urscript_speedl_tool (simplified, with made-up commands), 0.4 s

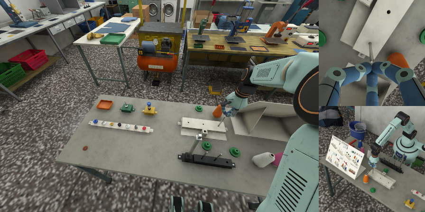R 383 527 401, 1 100 1, 15 -2 99, 1, tips 0 -9 146, 7 4 147, -7 5 146. Base. Camera 1483, 0 76 65, 100 0 0

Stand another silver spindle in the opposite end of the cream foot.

speedl(in_tool([0.035, -0.130, -0.035, 0.02, 0.02, 0.00]), a=5)
rq_move(218)
set_thumb([0.000, -0.008, 0.000])
set_index([0.009, 0.006, 0.001])
set_middle([-0.009, 0.004, 0.001])
set_base([0.000, 0.000, 0.000])
